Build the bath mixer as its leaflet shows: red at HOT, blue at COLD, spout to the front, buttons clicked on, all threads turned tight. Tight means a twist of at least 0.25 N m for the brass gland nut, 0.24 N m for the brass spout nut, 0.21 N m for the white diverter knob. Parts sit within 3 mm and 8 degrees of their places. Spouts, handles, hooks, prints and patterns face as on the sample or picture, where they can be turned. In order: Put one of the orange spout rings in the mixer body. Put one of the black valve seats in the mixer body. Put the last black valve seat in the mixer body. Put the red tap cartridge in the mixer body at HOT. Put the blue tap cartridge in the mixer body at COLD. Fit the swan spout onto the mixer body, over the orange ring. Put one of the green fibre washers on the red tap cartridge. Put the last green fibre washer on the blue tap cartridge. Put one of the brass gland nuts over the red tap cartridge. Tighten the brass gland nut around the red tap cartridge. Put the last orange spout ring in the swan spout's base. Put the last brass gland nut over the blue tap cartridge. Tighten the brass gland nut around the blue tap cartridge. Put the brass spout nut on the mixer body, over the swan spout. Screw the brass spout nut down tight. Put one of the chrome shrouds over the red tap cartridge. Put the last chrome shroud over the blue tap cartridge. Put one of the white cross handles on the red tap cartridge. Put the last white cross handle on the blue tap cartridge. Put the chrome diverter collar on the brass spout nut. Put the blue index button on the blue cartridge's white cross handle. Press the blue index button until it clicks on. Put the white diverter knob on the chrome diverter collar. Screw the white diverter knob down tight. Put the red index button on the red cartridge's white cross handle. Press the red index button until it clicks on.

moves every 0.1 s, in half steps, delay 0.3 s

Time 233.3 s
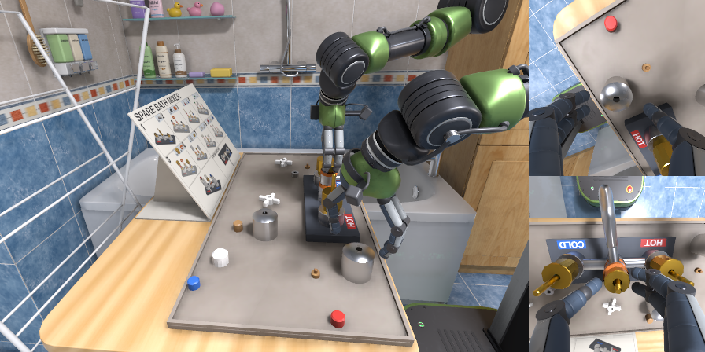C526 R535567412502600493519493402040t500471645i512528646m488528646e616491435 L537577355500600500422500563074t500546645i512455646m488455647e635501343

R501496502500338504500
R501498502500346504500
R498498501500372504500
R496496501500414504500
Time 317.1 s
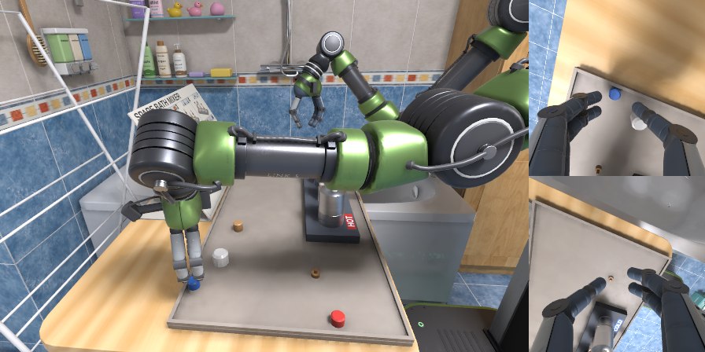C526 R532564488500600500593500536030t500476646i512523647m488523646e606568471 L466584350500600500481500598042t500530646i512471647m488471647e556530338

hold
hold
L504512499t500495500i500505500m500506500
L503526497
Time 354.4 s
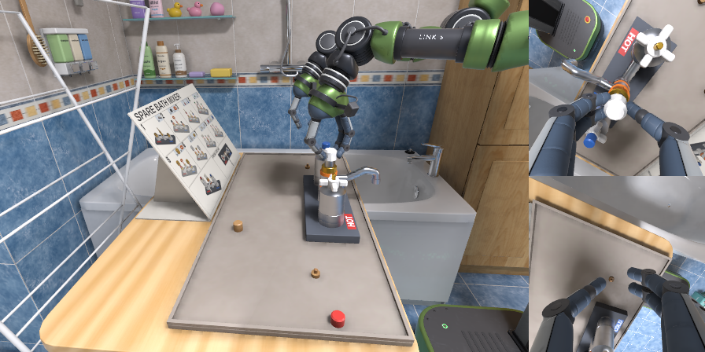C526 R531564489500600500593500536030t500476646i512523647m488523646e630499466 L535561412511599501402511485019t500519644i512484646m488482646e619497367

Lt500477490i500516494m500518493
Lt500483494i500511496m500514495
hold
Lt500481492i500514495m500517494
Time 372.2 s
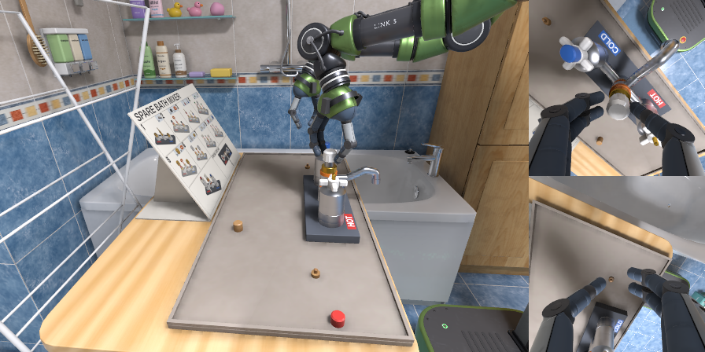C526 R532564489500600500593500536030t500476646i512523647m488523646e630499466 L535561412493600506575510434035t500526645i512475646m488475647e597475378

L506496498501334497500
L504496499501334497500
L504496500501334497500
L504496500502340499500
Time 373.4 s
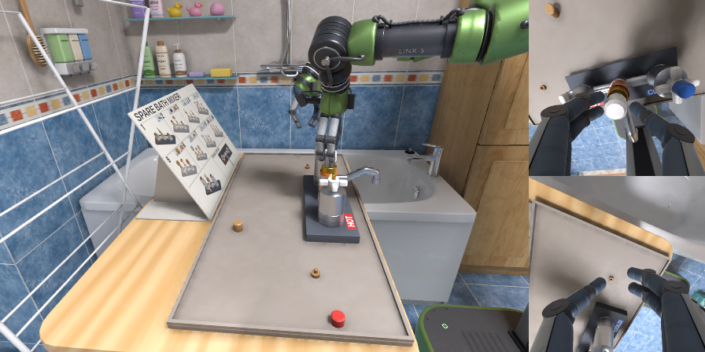C526 R532564489500600500593500536030t500476646i512523647m488523646e630499466 L535561412497600492544508589035t500526645i512475646m488474647e608491365

L505498496500548500500t500495500m500505500
L503498497500574500500t500495500i500505500m500505500
L503498497500606500500t500501500i500505500m500505500
L503498497500634500500t500499500i500501500m500501500
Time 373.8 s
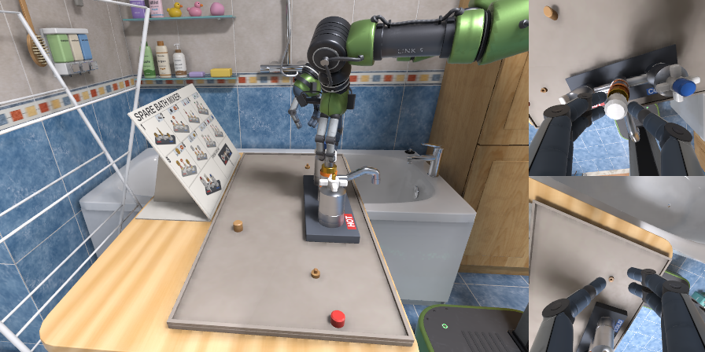C526 R532564489500600500593500536030t500476646i512523647m488523646e630499466 L535561412496600493552509585027t500522645i512479646m488479647e606490365

L504498494500652500500t500489496i500506498m500507497
L506498493500658500500t500478491i500513495m500514494
L506496493499646498500t500472487i500517492m500519492
L505496492499626498500i500516493
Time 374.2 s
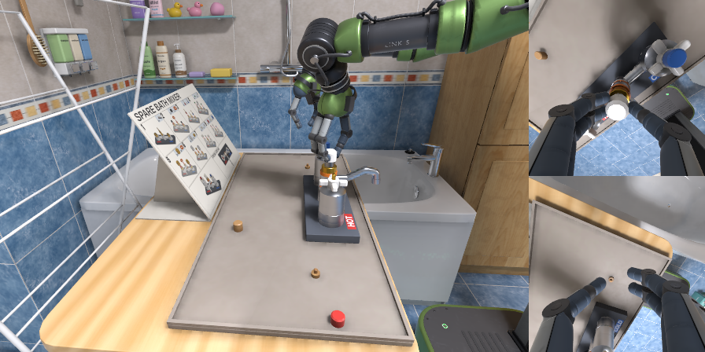C526 R532564489500600500593500536030t500476646i512523647m488523646e630499466 L535561412491600496591509539023t500523646i512483646m488482646e600482370

L503494492499610498500
L501494491500602500500t500475489
L501494491500598500500m500519492
L501494491498598501500
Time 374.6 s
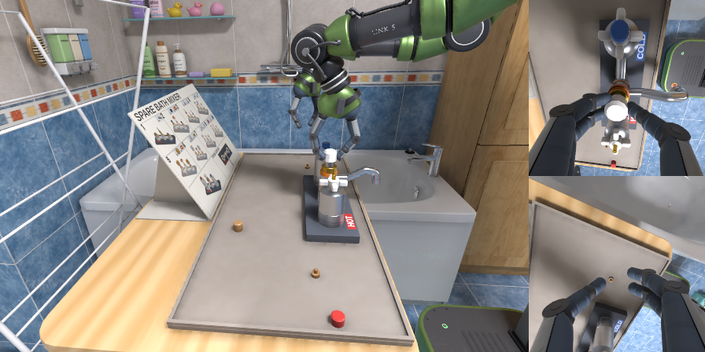C526 R532564489500600500593500536030t500476646i512523647m488523646e630499466 L536562412492600503595509470020t500520644i512484645m488482646e595475376

L499494492498598501500
L499494492499594503500
L503498497500498500500
hold
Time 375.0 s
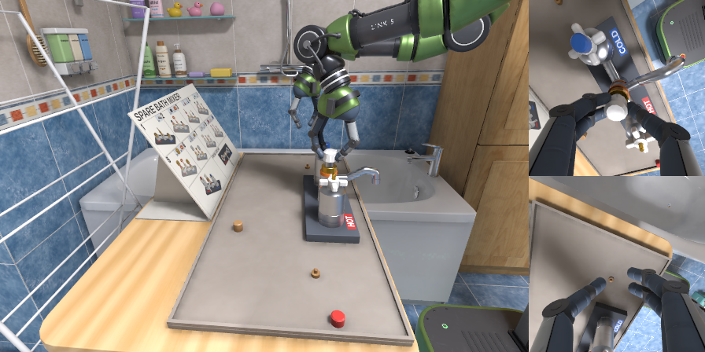C526 R532564489500600500593500536030t500476646i512523647m488523646e630499466 L536562412495600507569508428020t500520644i512484645m488482646e597475379

L503496497
hold
Lt500477490i500517493m500522492
hold
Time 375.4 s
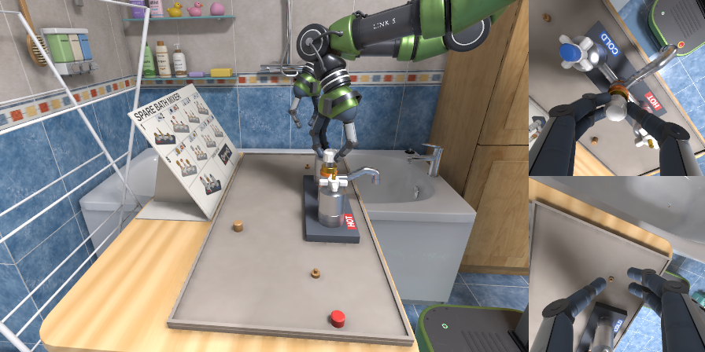C526 R532564489500600500593500536030t500476646i512523647m488523646e630499466 L536562412495600507567508426019t500519644i512484645m488481646e597475379

L502494493501508502500
L499492492501524504500
L498492490501538504500
L499492492500548504500
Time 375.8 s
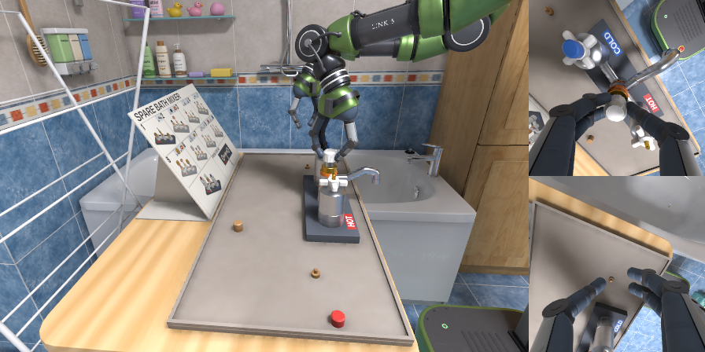C526 R532564489500600500593500536030t500476646i512523647m488523646e630499466 L536562412495600506568508427019t500519644i512484645m488481646e597475379

L497492493499552503500
L497492493499554503500
L497492493501544502500
L498492494501530502500
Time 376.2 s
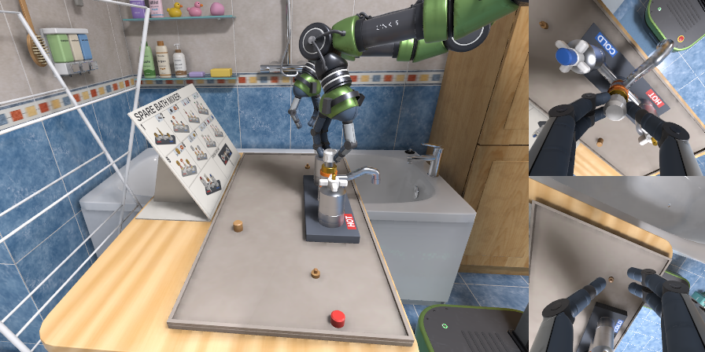C526 R532564489500600500593500536030t500476646i512523647m488523646e630499466 L536561412496600508551509414020t500519644i512483646m488481646e600479378

Li500520491m500521491
hold
Lt500478490i500522490
hold
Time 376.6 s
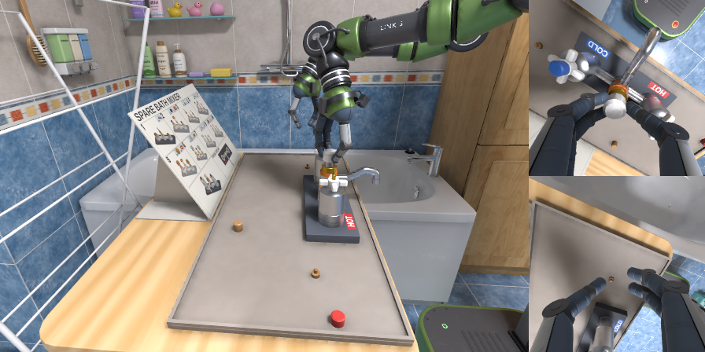C526 R531564489500600500593500536030t500476646i512523647m488523646e630499466 L535561411497600509535509407020t500519644i512481646m488482646e602481378

L501494497501502502500
L500494496501514502500
L500494496501532502500
L500494496501550502500
L500494496501560502500
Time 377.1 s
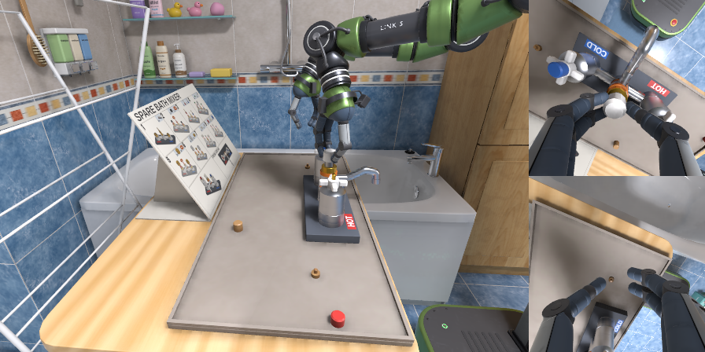C526 R531564489500600500593500536030t500476646i512523647m488523646e630499466 L535561411497600508534509406020t500519644i512481646m488482646e602481378

L503492497501552502500t500479491i500524490m500519492
L503492497
hold
hold
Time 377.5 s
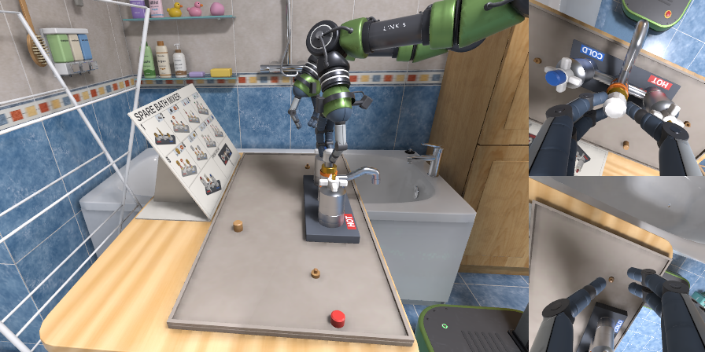C526 R531564489500600500593500536030t500476646i512523647m488523646e630499466 L535561411499600509512509401019t500518644i512479646m488484646e605484377

Li500526489m500517492
hold
Lt500482492i500523490m500515493
L505494496t500492497i500511496m500507497
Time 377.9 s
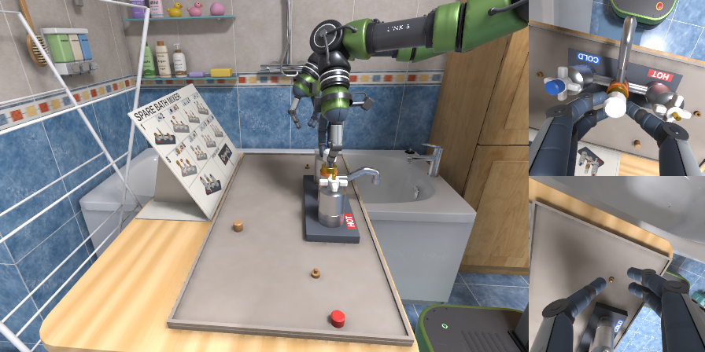C526 R531564489500600500593500536030t500476646i512523647m488523646e630499466 L535561411500600509502509400019t500518644i512479646m488484646e606485377

L505496496t500501500i500499500m500499500
Lt500502500i500499500m500498500
Lt500503500i500498500m500497500
Lt500504500i500498500m500497500
Lt500509501i500493500m500489500
L503480497500502500500t500509501m500488499
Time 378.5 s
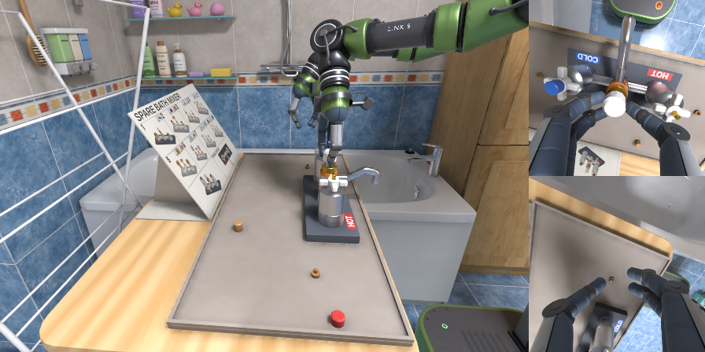C526 R532564489500600500593500536030t500476646i512523647m488523646e630499465 L535561411500600509501509400025t500520644i512476647m488481647e606485377

L502456493500504500500i500496500m500488499
L498432467498518501500t500504501m500496500
L492420430498538501500
L489428387496558501500m500502500
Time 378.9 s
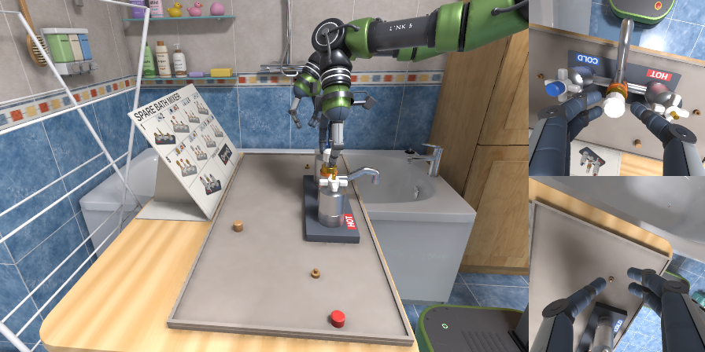C526 R532564489500600500593500536030t500476646i512523647m488523646e630499466 L535559411500600509500509400043t500529645i512470647m488469646e607485376

L485446354496570501500m500502500
L483468333494576502500
L481488323494578502500
L481504321493578505500
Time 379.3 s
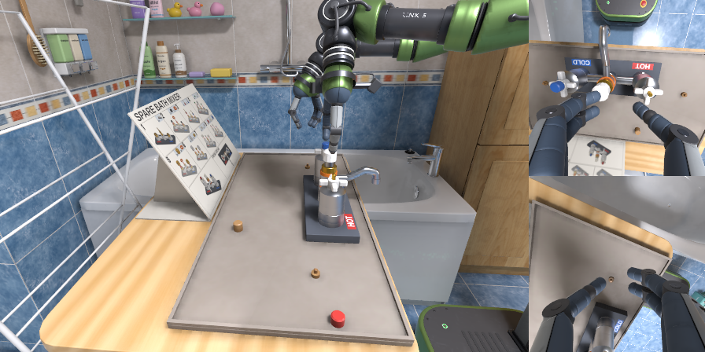C526 R532564489500600500593500536030t500476646i512523647m488523646e630499466 L533549398501600508477508403045t500531646i512470647m488469646e612493368

L481516321493576505500
L482530325494574507500
L483542329494574507500
L484560335496572506500
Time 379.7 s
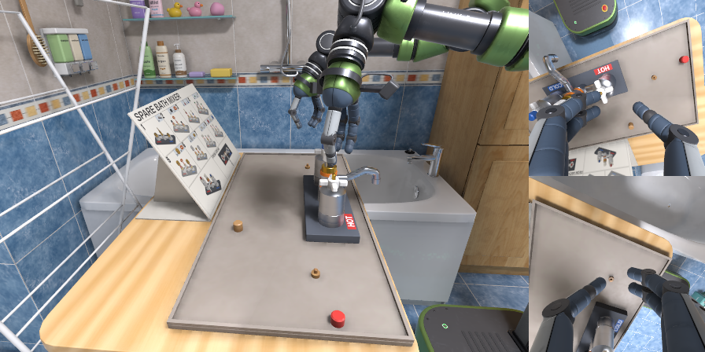C526 R532564488500600500593500536030t500476646i512523647m488523646e630499466 L530548372503600505440506420044t500531646i512470647m488470646e620501354

L484576341496570506500
L484598358496566506500
L487618377497560508500
L490628407498548505500
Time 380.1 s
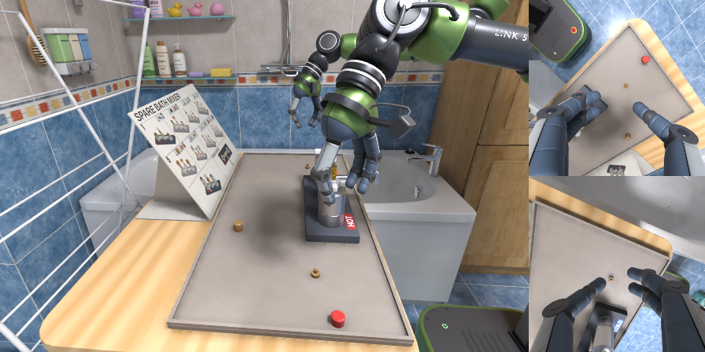C526 R532564488500600500593500536030t500476646i512523647m488523646e630499466 L527556347502600502415503448044t500531646i512470647m488470646e627505344

L495626436500534504500
L497606465499520503500
L502580482
L502550495499504503500
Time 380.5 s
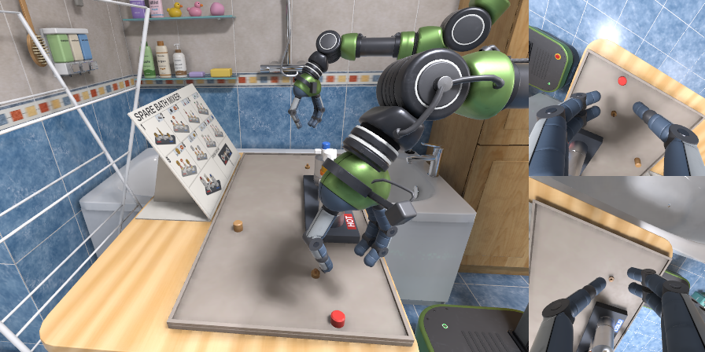C526 R532564488500600500593500536030t500476646i512523647m488523646e630499466 L525574330501600501403501474044t500531646i512470647m488470646e627505339

hold
hold
hold
L502500499
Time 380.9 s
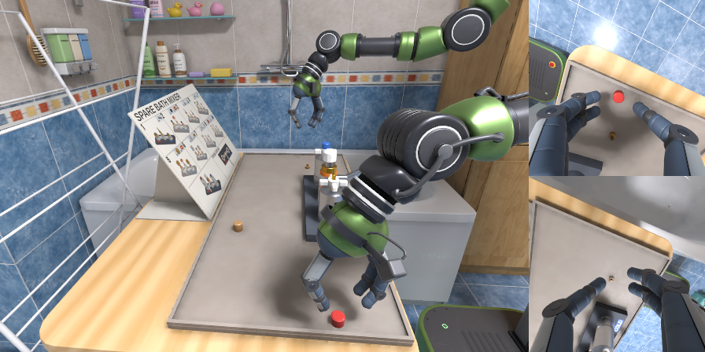C526 R531564488500600500593500536030t500476646i512523647m488523646e630499466 L524585328500600500402500478044t500531646i512470647m488470646e625504338

hold
hold
L498512501500502500500t500498500i500502500m500501500
L494524502t500494500i500506500m500505500
L493536503500504500500
